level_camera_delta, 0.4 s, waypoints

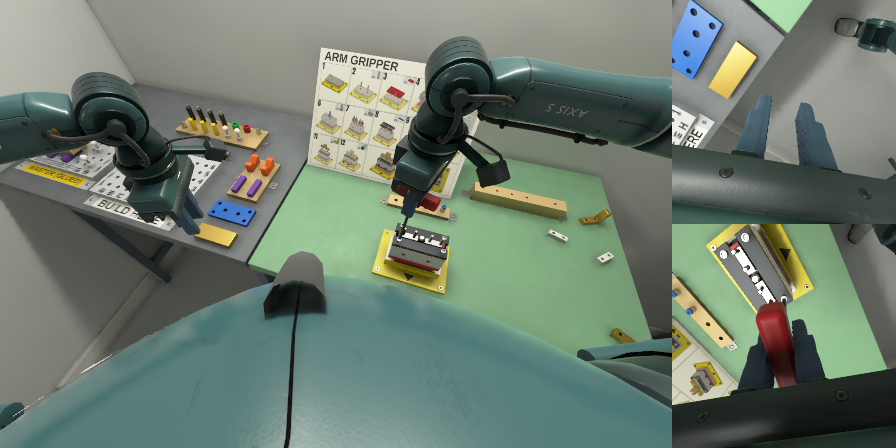R 129 350 285, 1 100 -1, -60 0 -80, 17. L -249 377 272, 0 100 0, 11 0 -99, 24. Base. Head -6 55. Camera 559, 0 82 57, 100 0 0

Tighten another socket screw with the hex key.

R500511500500536500483 L500500500 B500500500 E500500
